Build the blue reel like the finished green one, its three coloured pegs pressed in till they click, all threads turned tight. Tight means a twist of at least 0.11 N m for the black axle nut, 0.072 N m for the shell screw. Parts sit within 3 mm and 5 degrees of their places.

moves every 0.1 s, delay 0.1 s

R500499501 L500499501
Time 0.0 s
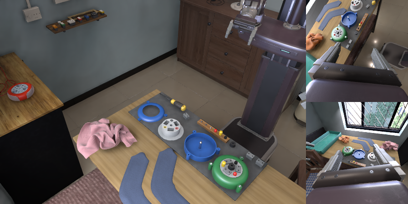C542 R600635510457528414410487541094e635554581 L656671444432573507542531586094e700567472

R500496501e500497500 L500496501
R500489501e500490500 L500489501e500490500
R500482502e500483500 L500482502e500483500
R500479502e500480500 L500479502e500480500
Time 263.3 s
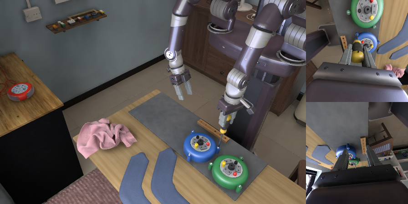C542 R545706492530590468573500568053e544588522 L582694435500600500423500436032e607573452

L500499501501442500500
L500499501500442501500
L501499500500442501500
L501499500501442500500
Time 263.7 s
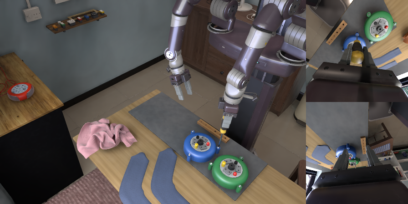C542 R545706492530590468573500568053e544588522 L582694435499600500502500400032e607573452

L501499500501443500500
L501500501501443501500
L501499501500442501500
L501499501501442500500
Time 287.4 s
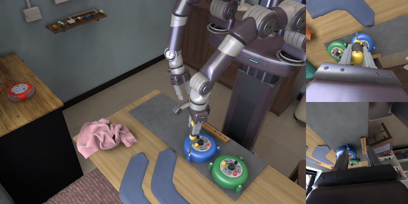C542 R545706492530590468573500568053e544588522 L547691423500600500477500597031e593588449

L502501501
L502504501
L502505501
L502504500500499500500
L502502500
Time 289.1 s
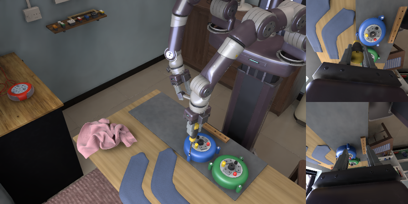C542 R545706492530590468573500568053e544588522 L547694423499600500594501533031e592590449

L501500500499557499500
L501501500499557500500
L502501500499557500500
L501501500499557500500
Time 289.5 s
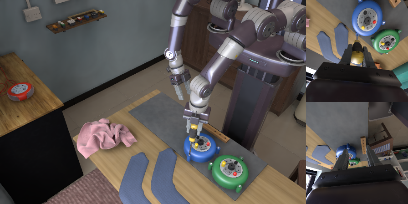C542 R545706492530590468573500568053e544588522 L547694423499600501586501449031e592590449

L501501500499557499500
L501501500498557499500
L501501500498557500500
L501501500499558500500
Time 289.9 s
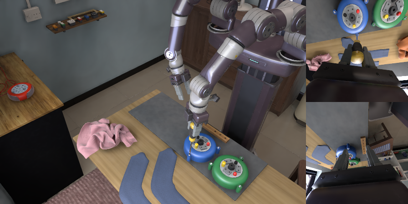C542 R545706492530590467573500568053e544588522 L547694423500600501515501401031e592590449

L501501500499558500500
L501501500498557500500
L501501500498557500500
L501501500498557500500
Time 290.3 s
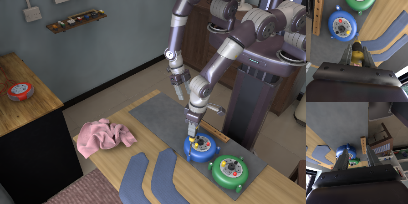C542 R545706492530590468573500568053e544588522 L547694423500600501441501419031e592590449

L501501500499557500500
L502501500499557500500
L502501500499557501500
L502501500499557501500
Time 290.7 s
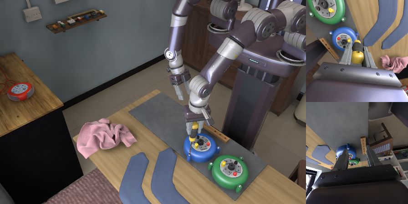C542 R545706492530590468573500568053e544588522 L547694424500600501400500493031e592590449

L501501500499557500500
L501500501499553500500
L501497501499533500500
L501495500499507500500
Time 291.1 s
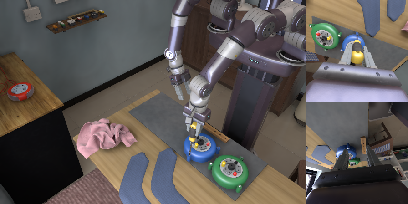C542 R545706492530590468573500568053e544588522 L547694424500600500428500569031e592590449

L501494500500477501500
L501497501501453501500
L501498500501444500500
L501499500500443500500
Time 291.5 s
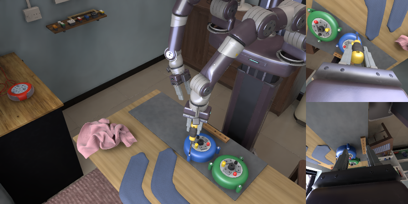C542 R545706492530590468573500568053e544588522 L547693423500600500402500518031e592589449

L501499500500442500500
L500499501501442500500
L500499500501442500500
L501499500500442500500
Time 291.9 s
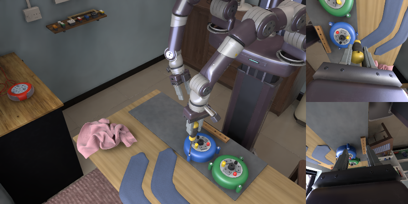C542 R545706492530590468573500568053e544588522 L547693423500600500424500435031e592589449

L502499500500442501500
L502499501501442501500
L501499500501442500500
L501498500501443500500
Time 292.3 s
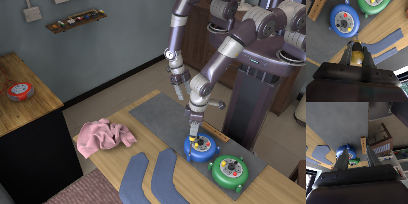C542 R545706492530590468573500568053e544588522 L547693423500600500504500400031e592589449

L501499500501443500500
L502499500500442500500
L502499501500442501500
L501499501500442501500
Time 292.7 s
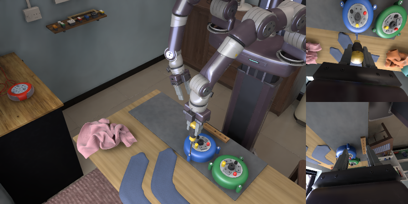C542 R545706492530590468573500568053e544588522 L547693423500600500580500440031e592589449

L501499500501442500500
L501499500501442501500
L502499501500442501500
L502498501500442500500
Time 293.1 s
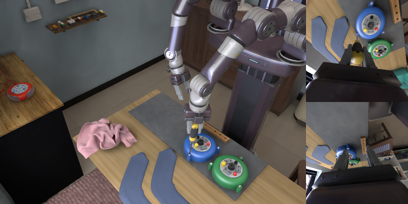C542 R545706492530590468573500568053e544588522 L547693423500600500597500525031e592589449

L501498501501442500500
L501499501501446501500
L501503500500467501500
L501505500500489500500
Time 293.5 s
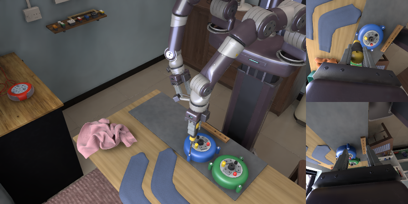C542 R545706492530590468573500568053e544588522 L547694423500600500556500583031e592589449

L501503501
hold
hold
L502501500500500500500
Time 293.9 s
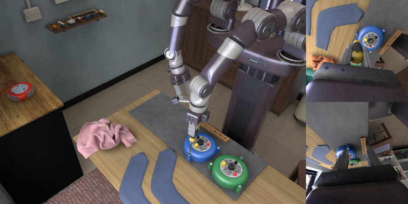C542 R545706492530590468573500568053e544588522 L547694423500600500554500584031e592590449

hold
L501501500500505500500
L501501500499525500500
L501501500499547500500
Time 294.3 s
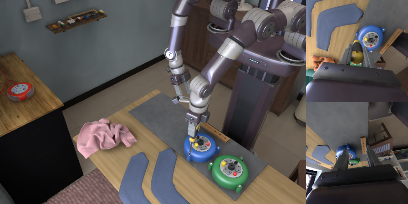C542 R545706492530590468573500568053e544588522 L547694423500600500561500580031e592590449

L501502500499557500500
L501502500499559500500
L501502500499559500500
L501502500499559500500
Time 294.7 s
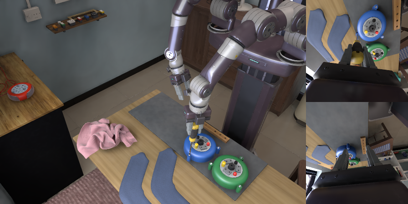C542 R545706492530590467573500568053e544588522 L547695423499600500600501496031e592590449

L501502500499559500500
L501502500499559500500
L501502500498559500500
L501502500498559500500
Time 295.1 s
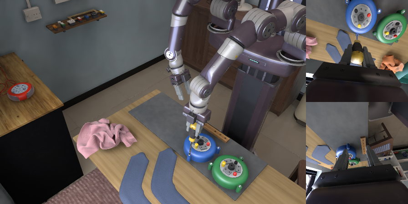C542 R545706492530590468573500568053e544588522 L547695423499600501560501420031e592590449

L501502500498559500500
L501502500498559500500
L501502500498560500500
L501502500499560500500
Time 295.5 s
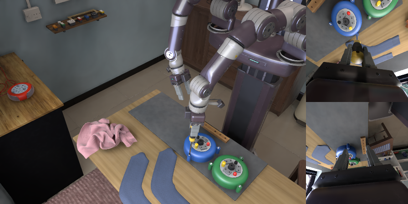C542 R545706492530590467573500568053e544588522 L547695423500600501486501401031e592590449

L501502500499559500500
L501502500498559500500
L501502500498559500500
L501502500499559500500
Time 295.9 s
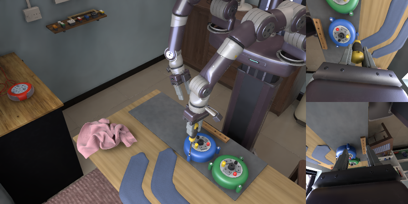C542 R545706492530590468573500568053e544588522 L547695424500600501414500449031e592591449

L502502500499559501500
L502502500499559501500
L501502500499559500500
L501501500499555500500
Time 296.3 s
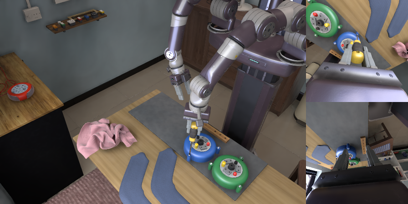C542 R545706492530590468573500568053e544588522 L547695423500600501406500535031e592590449

L501499500499535501500
L501496500499508501500
L501495500500478501500
L501496500500454501500
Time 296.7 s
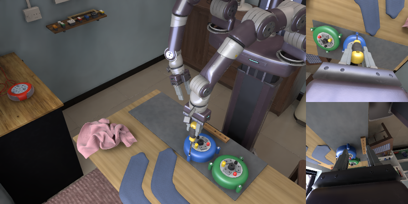C542 R545706492530590468573500568053e544588522 L547694423500600500423500564031e592590449

L501498501500444500500
L500499501501442500500
L501499500501442500500
L501499500501442500500
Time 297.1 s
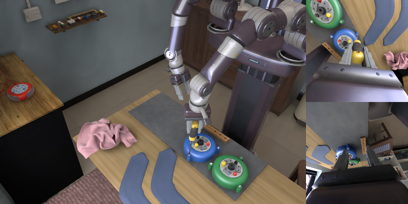C542 R545706492530590468573500568053e544588522 L547694423500600500404500474031e592589449

L501499500500442500500
L501499500500442500500
L501499501501443501500
L501499501501443501500
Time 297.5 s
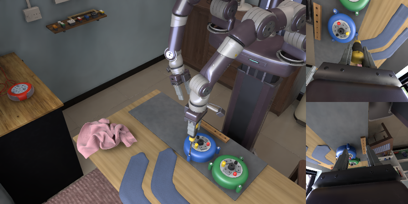C542 R545706492530590468573500568053e544588522 L547694423500600500460500409031e592589449

L502499500501442500500
L502499500501442500500
L501499500501442500500
L501499500500442500500
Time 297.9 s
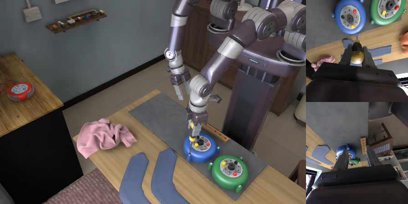C542 R545706492530590468573500568053e544588522 L547694423500600500546500411031e592590449

L501499500500442501500
L501499501500442501500
L502499501501442500500
L502499500501442501500
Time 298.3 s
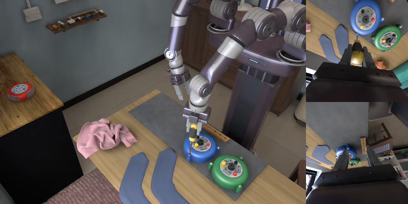C542 R545706492530590468573500568053e544588522 L547694423500600500598500481031e592590449

L502498500500442501500
L502498501500442500500
L501499501501442500500
L501500501501446501500
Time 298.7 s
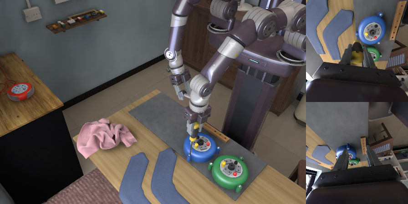C542 R545706492530590468573500568053e544588522 L547694423500600500576500565031e592589449

L501502501500467501500
L501504500500489500500
L501503500
hold
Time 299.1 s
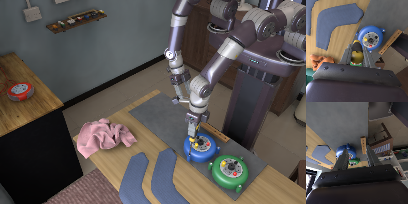C542 R545706492530590467573500568053e544588522 L547694423500600500554500584031e592590449

hold
hold
L501503500499525500500
L501503500499550500500
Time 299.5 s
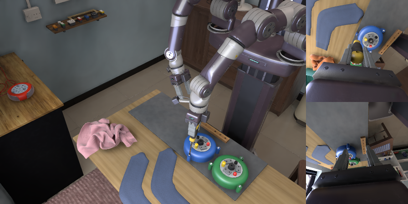C542 R545706492530590468573500568053e544588522 L547695423500600500566500575031e592590449

L501502500499558500500
L502502500499559500500
L501502500499559500500
L501502500499559499500
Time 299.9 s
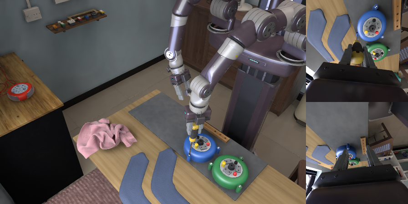C542 R545706492530590468573500568053e544588522 L547695423499600500600501496031e592590449

L501502500499559499500
L502502500499559500500
L502502500499559500500
L501502500498559500500
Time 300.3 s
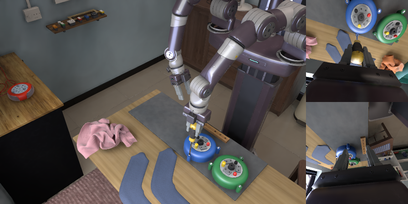C542 R545706492530590467573500568053e544588522 L547695423499600501560501420031e592590449

L501502500498560499500
L501502500498560499500
L501502500498559500500
L501502500499559500500
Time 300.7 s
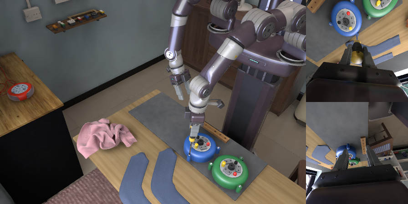C542 R545706492530590467573500568053e544588522 L547695423500600501475500403031e592591449

L501502500499559500500
L501502500499559500500
L502502500498559500500
L502502500498559501500
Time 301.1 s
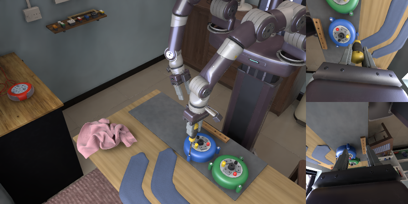C542 R545706492530590468573500568053e544588522 L547695424500600501409500459031e592591449

L501502500499559500500
L501502500499559500500
L501503500499559500500
L501502500499555500500
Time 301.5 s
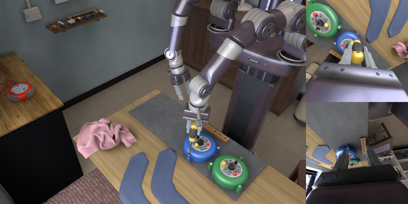C542 R545706492530590468573500568053e544588522 L547695423500600500411500545031e592591449

L502499500499535501500
L502496500500508501500
L501496500500478500500
L500497500500454500500
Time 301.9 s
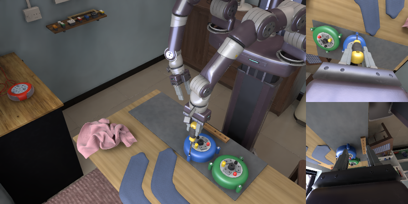C542 R545706492530590468573500568053e544588522 L547694423500600500418500557031e592590449

L501498501500444501500
L501499501500442501500
L501499501501442500500
L501499500501442500500
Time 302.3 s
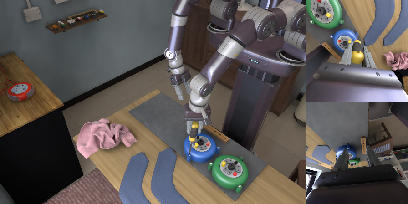C542 R545706492530590468573500568053e544588522 L547694424500600500404500474031e592590449

L501499499501443500500
L501499500501443500500
L501499500500442500500
L501499500500442500500
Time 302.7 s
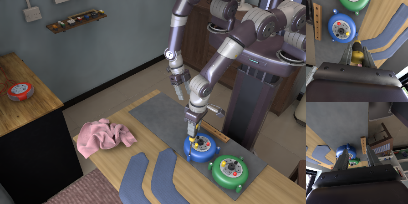C542 R545706492530590468573500568053e544588522 L547694423500600500460500408031e592590449

L501499500501442501500
L501499500501442501500
L501499500501442500500
L501498501500442500500
